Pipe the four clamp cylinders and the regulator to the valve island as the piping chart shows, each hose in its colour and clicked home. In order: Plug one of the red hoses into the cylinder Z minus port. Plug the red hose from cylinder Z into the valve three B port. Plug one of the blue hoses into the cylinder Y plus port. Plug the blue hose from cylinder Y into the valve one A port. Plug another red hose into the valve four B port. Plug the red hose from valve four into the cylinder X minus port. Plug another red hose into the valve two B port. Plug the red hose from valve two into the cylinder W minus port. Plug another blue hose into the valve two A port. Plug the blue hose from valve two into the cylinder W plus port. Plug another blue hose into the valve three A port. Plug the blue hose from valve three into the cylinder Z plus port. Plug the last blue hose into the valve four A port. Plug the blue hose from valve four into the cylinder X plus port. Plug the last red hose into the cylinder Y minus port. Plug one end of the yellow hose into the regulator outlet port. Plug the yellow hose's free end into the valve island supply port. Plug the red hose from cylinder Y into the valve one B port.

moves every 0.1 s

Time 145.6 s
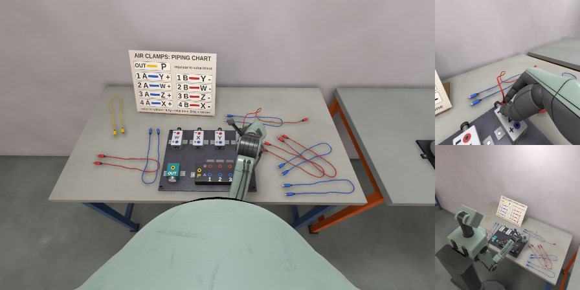C556 R533672387467579551582497557000t520543649i521570651m508554575r487552567e508661260 E500556

Rt501518494i503482494
Rt501520493i503480493
Rt501521492i504478492
hold
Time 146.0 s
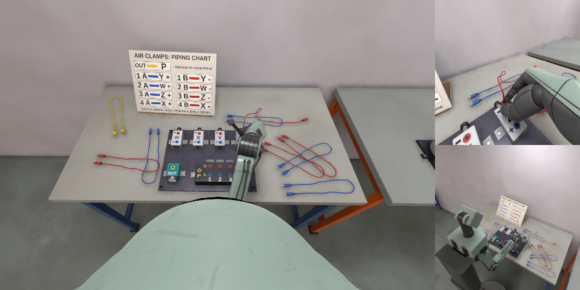C556 R533672387467579551582497557000t520544649i521570651m508554575r487552567e508661260 E500556

hold
R499503500
hold
R499504500
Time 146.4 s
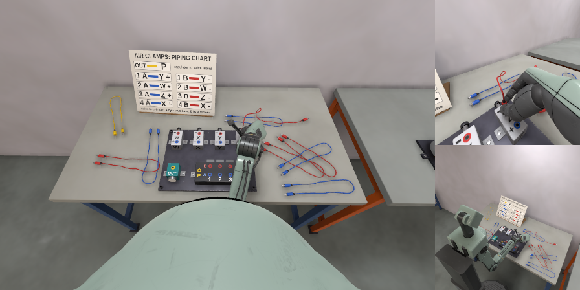C556 R533672387467579551582497557000t520544648i522570651m508554575r487552567e508661260 E500556

R499505500
R499506500
R499506500
R499506500
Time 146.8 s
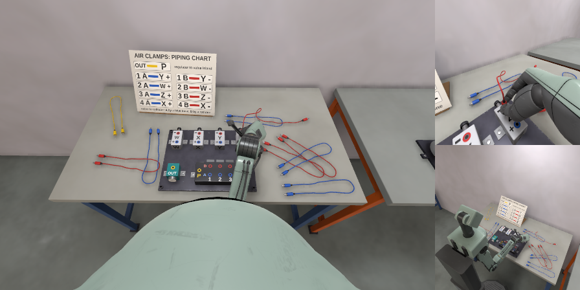C556 R533673387468579552582496557000t520544648i522570651m508554575r487552567e507661260 E500556

hold
hold
hold
R499502500t501514495i502484494
